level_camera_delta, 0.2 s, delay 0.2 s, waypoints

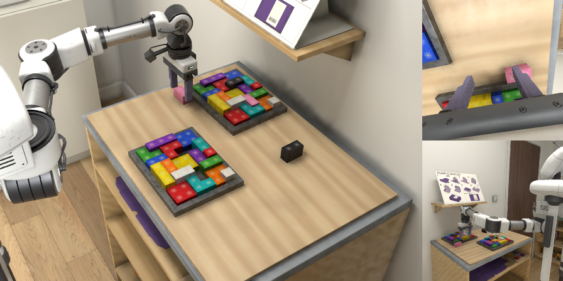R -86 862 1221, 0 100 0, -56 0 83, 69. Base. Camera 953, 0 65 76, 100 0 0

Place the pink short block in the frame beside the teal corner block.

R497515557501499500500 B500500500
